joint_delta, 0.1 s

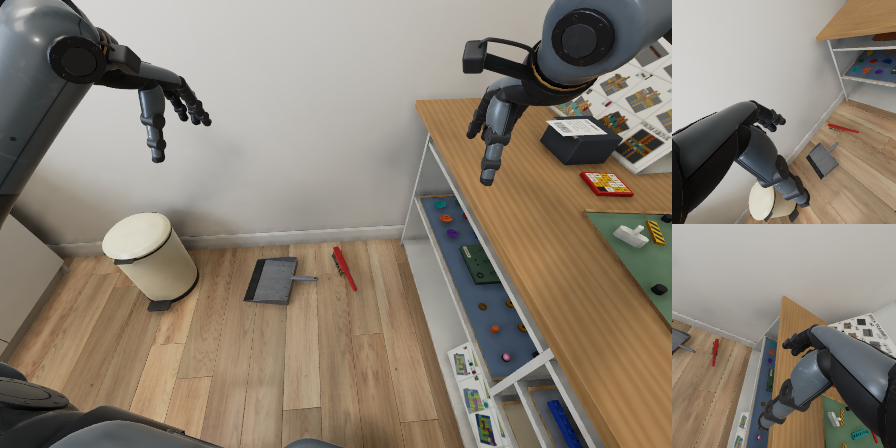R joints 73 60 -36 106 -114 98 -128, 541 -102 212, 0 0 -100, 100 0 0, 96, tips 17 -13 122, 29 106 124, 6 107 125, -18 107 121. L joints 13 69 20 127 70 -98 31, 494 379 198, 0 0 -100, -100 0 0, 96, tips 17 13 122, 29 -106 123, 6 -107 125, -18 -107 121. Torso joints 501. Base. Camera 127 20 455, 66 16 -73, 24 -97 0

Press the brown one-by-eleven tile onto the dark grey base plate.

R499495496488497495493500 L509504482489497507500500 B517500497
